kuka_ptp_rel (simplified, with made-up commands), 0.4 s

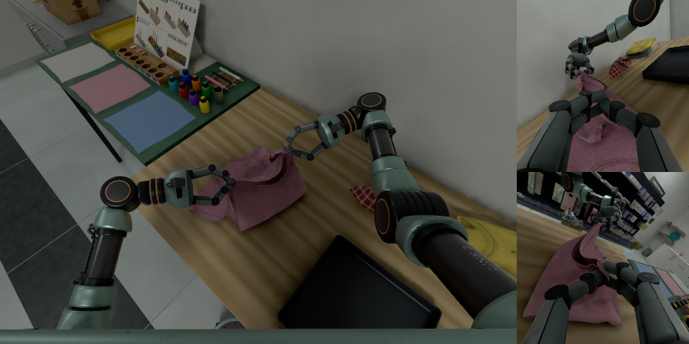R joints 45 6 47 75 -112 -44, 564 -84 951, -31 90 -31, 69 44 58, 0, tips 0 -6 142, 12 7 145, -12 8 145. L joints -3 13 109 89 -75 -8, 456 75 951, 24 -95 -17, -89 -15 -43, 0, tips 0 4 142, 12 -3 144, -12 -5 144. Torso joints 706. Base. Head 0 54. Camera 132 4 1457, 58 0 -82, 0 -100 0

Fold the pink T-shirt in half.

R: PTP_REL {A1 0.13, A2 -0.13, A3 -0.22, A4 -0.20, A5 0.08, A6 -0.04}
L: PTP_REL {A1 0.04, A2 0.21, A3 -0.20, A4 0.31, A5 0.08, A6 -0.13}
SET_base({forward 16.1, left 13.2, turn_left -0.45})
